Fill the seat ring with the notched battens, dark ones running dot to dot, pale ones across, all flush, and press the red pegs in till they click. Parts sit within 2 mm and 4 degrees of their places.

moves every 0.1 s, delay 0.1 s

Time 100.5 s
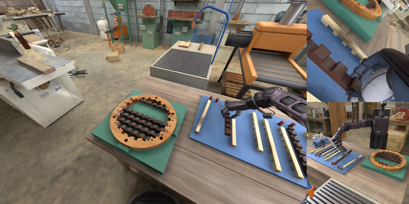C545 R599619340500600500411500545016t513524604i520553605m505553605r491535547l482535543e605560270

hold
hold
hold
R498499499
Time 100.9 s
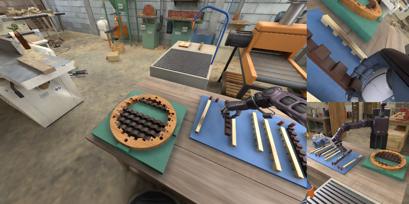C545 R599619340500600500411500545016t513524604i520553605m505553605r491535547l482535543e605560270

hold
hold
hold
R492495500500502499500
R483492501500505499500
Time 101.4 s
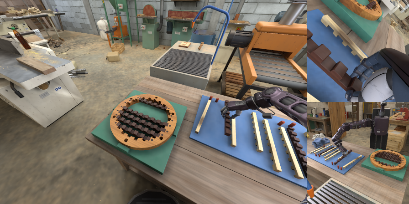C545 R599619339500600500411500545016t513524604i520553605m505553605r491535547l482535543e605559269

R473491502501510499500
R465492503501514500500
R456492504501517500500
R450491505501519500500
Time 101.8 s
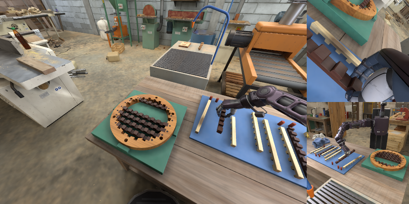C545 R588617341501600500418501557016t513524604i520553605m505553605r491535547l482535543e608557265

R447491505502520500500
R446491505502521500500
R445491505501521500500e492480514
R445491506501521499500t500508498m500495497r500501500
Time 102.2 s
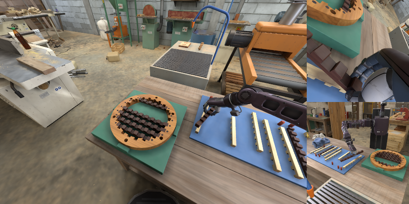C545 R568613343502600502436500577016t513524604i520553605m505553605r491535547l482535543e606552267

R446492506501521499500
R446493506501522499500
R447494506501522500500
R447495506501522500500
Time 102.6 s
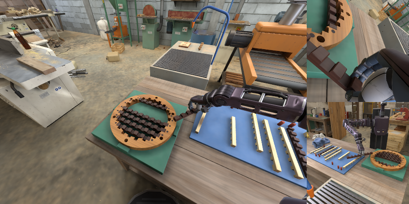C545 R547611346504600501460501592016t513524604i520553605m505553605r492536547l482535543e599548279

R446497506501521500500e463496539
R446497506500521499500
R446498505500521499500
R446498505500521499500e445497536
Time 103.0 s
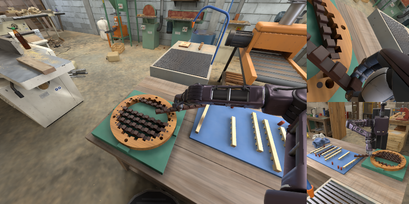C545 R527610348506600500487500599016t513524604i520553605m505553605r492536547l482535543e582547295

R447499505500521499500e438490532
R447499505500521499500e429481527
R446501505500521499500e423477520
R448503505501520499500e423480512
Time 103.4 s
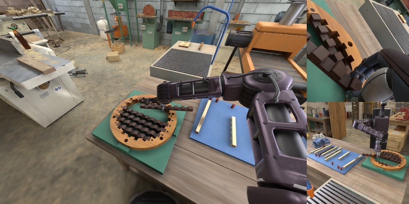C545 R506610350507600498516501599016t513524604i520553605m505553605r492536547l482535543e555541306

R454504504501518499500e434496507
R461504503500515499500e449509504
R470506502500511499500e463518503
R479507502500507499500e476516501
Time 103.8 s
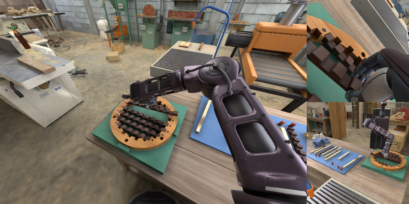C545 R490612352508600497538500592016t513524604i520553605m505553605r492536547l482535543e534542308

R489505500500504500500e487511501
hold
hold
hold
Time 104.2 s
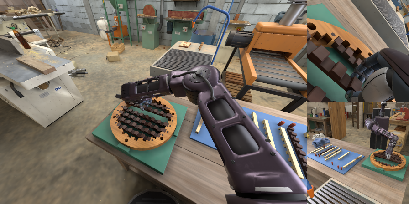C545 R485614353508600496543500590016t513524604i520553605m505553605r492536547l482535543e531545308

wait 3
R500499499
hold
hold
R500502499501501501500
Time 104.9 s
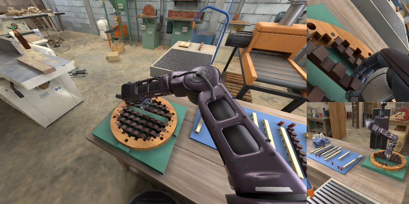C545 R486614353508600496543500590016t513524604i520553605m505553605r492536547l482535543e531545308

R501504498502501503500e503498500
Re502498500
R500501498
hold
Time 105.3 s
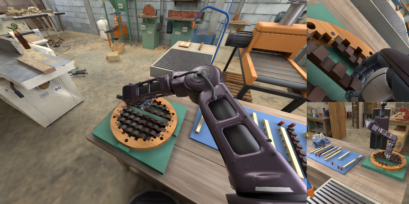C545 R486615353505600498544500590016t513524604i520553605m505553605r492536547l482535543e532544308

hold
hold
R499499499500500501500e499498500
R499500500500500502500e500495499
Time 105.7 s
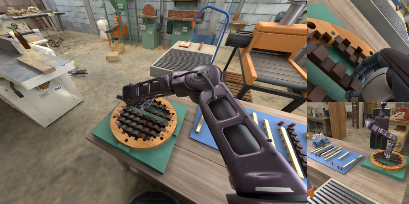C545 R486615353505600498544500590016t513524604i520553605m505553605r492536547l482535543e532544308

R499501499
R500502499
R500503499
R500503499
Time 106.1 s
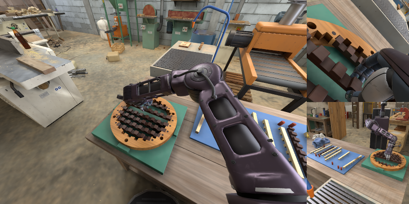C545 R486616353503600498544501590016t513524604i520553605m505553605r492536547l482535543e532544308

hold
R499500499
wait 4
R499500498
R499501499
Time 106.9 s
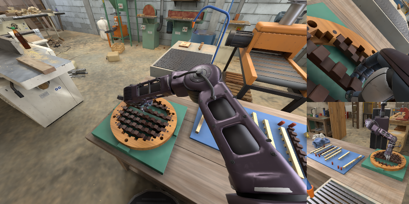C545 R486616353503600498544501590016t513524604i520553605m505553605r492536547l482535543e531544308

hold
R500500499
hold
hold
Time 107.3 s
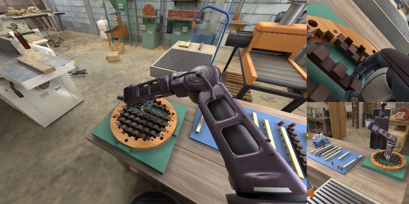C545 R486617353503600498544501590016t513524604i520553605m505553605r492536547l482535543e531544308

hold
hold
hold
R500498499499500498500
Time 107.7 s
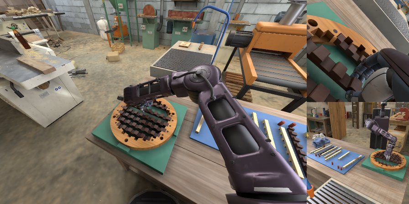C545 R486617353503600498544501590016t513524604i520553605m505552605r492536547l482535543e531544308

R499498499498500497500t499508498
Re499503500
hold
R500499499500500499500
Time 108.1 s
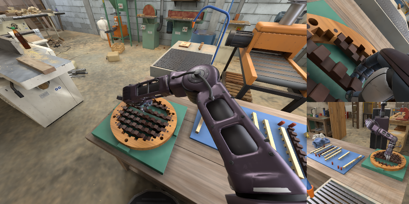C545 R486617353506600496544501590016t512524604i520553605m505553605r492536547l482535543e531545308

R500499499
hold
R500501499
R500503500e502507501
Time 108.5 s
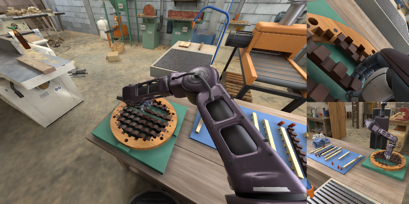C545 R486617353507600496544501590016t512524604i520553605m505553605r492536547l482535543e530546309

R500505499e503509501
R500506499e503510501
R499506499e500509501
R499506499e500509501
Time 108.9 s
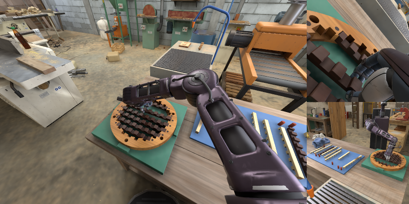C545 R486619353507600496544501590016t512524604i520553605m505552604r492536547l482535543e531549309

R500504499t500504499i500498499m500498499e498505501
R500502499t501500500i500501500m500500501e500501500
Rt500498500i500502500m500502500e500500500
Rt500498500i500503500m500503500
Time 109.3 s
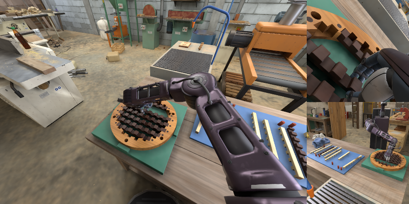C545 R486621353507600496544501590018t513523604i520554605m505553605r492536547l482535543e531550309

hold
hold
Rt500498500
R499499499500500499500
Rt499497500
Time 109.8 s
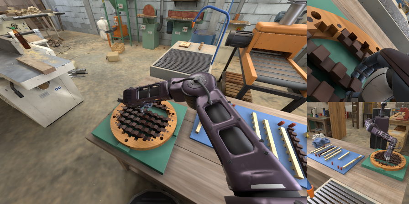C545 R486621353507600496544501590021t513522604i520556605m505556605r492536547l482535543e531550309

Rt499497500
Rt499497500
R500498498t499496500i500501500
R501492499e501490499
R504485500t499495501e502480498
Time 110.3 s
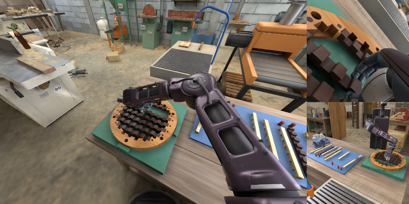C545 R486620353507600495544501590022t512522604i520556605m505556605r492536547l482535543e531549309

R516481503500501500500t500497501i500501500m500501500e509472497
R530482506500502500500t501501500m500502500r500500501l500500502e519472497
R544485510500504501500i500501500m500502500r500498505l500499503
R552488511500505501500r500499504l501498505
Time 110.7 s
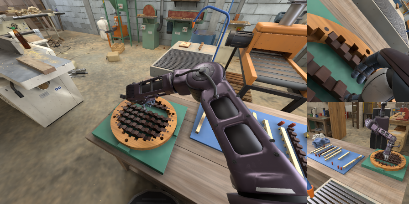C545 R494614354507600495545501589026t512518604i520558605m505557605r492536548l482535544e538540308

R557492511501506500500t500501500m500501500r500499505l500499503
R558495509501506500500r500499504l500500502e540493494
R558497508500507500500l500500501e540493491
R559498507500507500500r500500502l500500501e540497490
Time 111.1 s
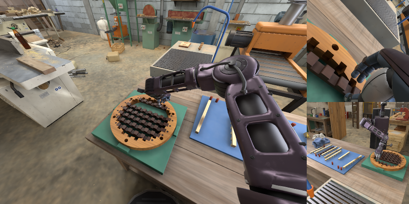C545 R516611359505600496552501585026t513520604i520558605m505558605r492534554l482534548e554537305

R558500505501507500500l500500501e538499489
R558501503501508500500r500500501
R558501501501509500500
R558502500500510500500l501500501
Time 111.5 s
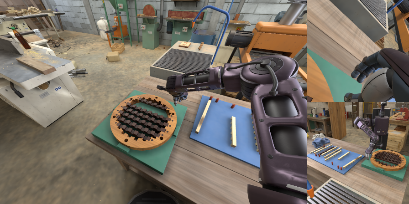C545 R539611361504600496561501579026t513520604i520558605m505558605r492534555l482534549e569537301

R558502498500510500500l501499501
R558502496500511500500
R558502494501511500500
R558502493501512500500
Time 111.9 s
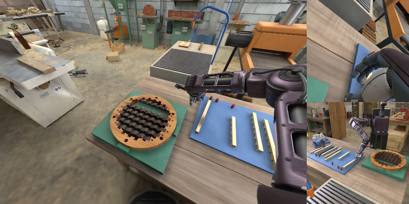C545 R562612360503600495571501570026t513520604i520558605m505558605r492534556l482533550e581539294

R558502490501512500500e526504481
R557502488501513500500e523502481
R556502486501513500500e524508480
R556502485501514500500e525512477
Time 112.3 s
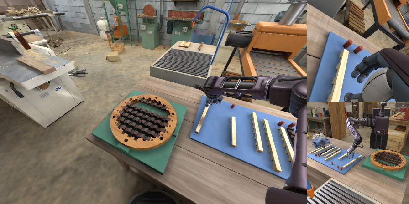C545 R584614356502600496582501557026t513520604i520558605m505558605r492534556l482533550e591541286

R557502482501515500500
R556502480501516500500
R553502478500516500500
R553502476500516499500
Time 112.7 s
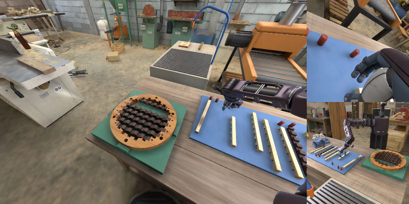C545 R607615349500600497592501540026t513520604i520558605m505558605r492534556l482533550e599546278

R552502474501517499500
R551502472501517499500e512504482
R550502469501518500500
R549502468501518500500
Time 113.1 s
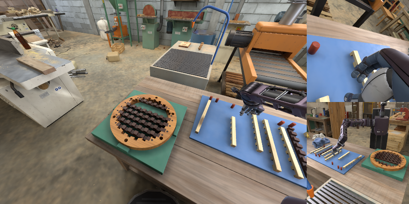C545 R627616339500600498598501518026t513520604i520558605m505558605r492534556l482533550e604548271

R548502466501519500500
R547502464500519499500
R545502462500520499500
R544502461500520499500
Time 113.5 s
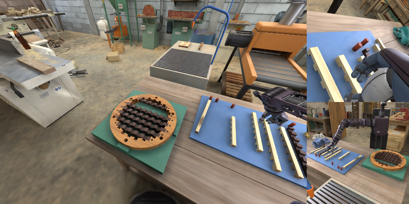C545 R646617326499600499600501492026t513520604i520558605m505558605r492534556l482533550e608551264

R542502461501520499500
R541502460501520499500
R535502463501518499500
R528503468500515499500
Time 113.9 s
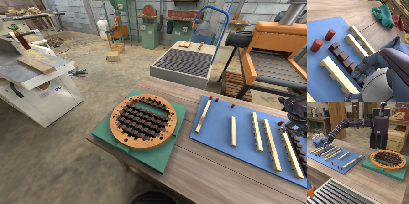C545 R663618311499600500594501466026t513520604i520558605m505558605r492534556l482533550e610554261

R519506478500510499500
R511510487500506500500
R504507494500503500500
R501503497
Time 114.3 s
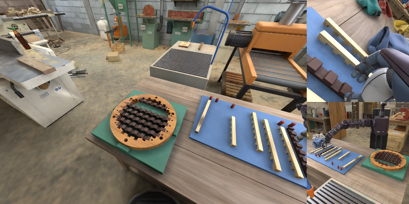C545 R670621303499600500589501454026t513520604i520558605m505558605r492534556l482533550e609556261

hold
hold
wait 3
R497499500
hold
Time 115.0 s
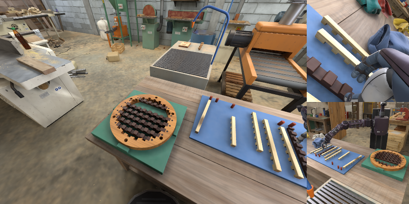C545 R671622303500600500588500453026t513520604i520558605m505558605r492534556l482533550e609556262

hold
hold
R498504500
R498509500
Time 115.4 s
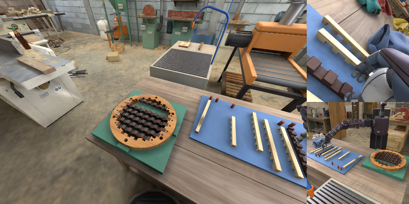C545 R670622303500600500588500453026t513520604i520558605m505558605r492534556l482533550e609556262

R498513500
R498513500500500499500
R498511500
R498507500t500504500i500496500m500496500
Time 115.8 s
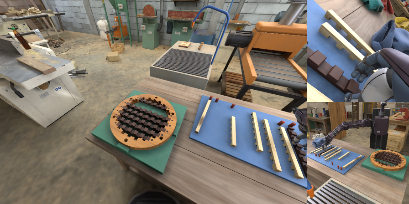C545 R670627303500600500588500453026t513520604i520558605m505558605r492534556l482533550e608559263

R499503499
R499501499t500504500i500496500m500496500
Rt500503500i500496500m500496500
Rt500499500i500496500m500496500
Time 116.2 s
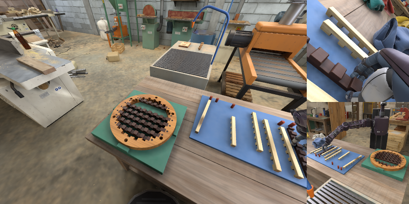C545 R670628303500600500588500453018t513523604i520554605m505554605r492534556l482533550e608560264

Rt500501500i500501500m499500500
Rt501507498i500499499m500499499r500500499l500500499
Rt501512497i499498499m500498498r500500497l500500498
Rt501510498i499496499
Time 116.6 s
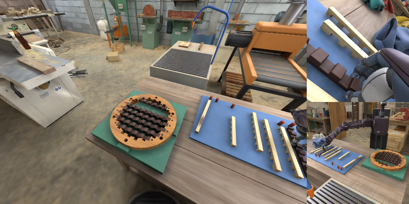C545 R670628303500600500588500453017t513524604i520554605m505554605r492534554l482533549e608560264

Rt500508498i499495499m500496499r500500497l501500498
Rm500495499l501501498
R499497500r500500498
R499494500r500500498l500500498
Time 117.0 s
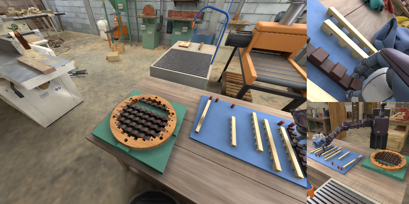C545 R670628303500600500588500453016t513524604i520553605m506553605r492534552l483533546e608560264

R498490499
R498486498r500500498l500500498
R499483499
R499482500
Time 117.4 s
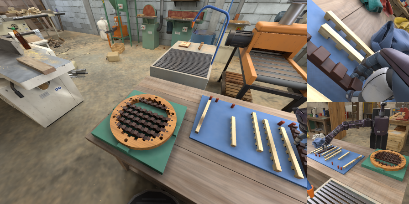C545 R670624303500600500588500453016t513524604i520553605m506553605r492534549l482533544e609557262

R498485500r500501498l500501499
R498488499
hold
hold
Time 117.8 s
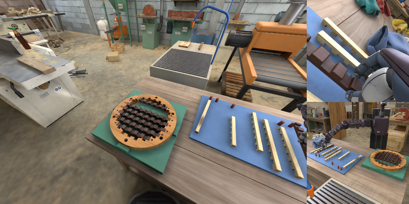C545 R670619303500600500588500453016t513524604i520553605m506553605r492534548l482534543e610556260

R499499499r499501499l500501499
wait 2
R493495506500496500500
R486492514499491500500
R477491525499485500500
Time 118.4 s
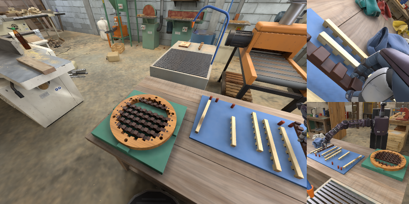C545 R668618306500600500591500458016t513524604i520553605m506553605r491535547l482535542e610555260

R470493532500480500500
R461494540500475500500
R454494545500471500500
R450494547499470500500
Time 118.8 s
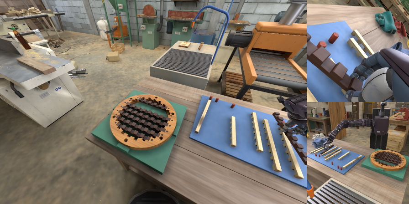C545 R654616320501600499599499488016t513524604i520553605m506553605r491535547l482535542e610553260

R447495546499470500500
R445496544500472500500
R444497541500473500500
R443496538500474500500
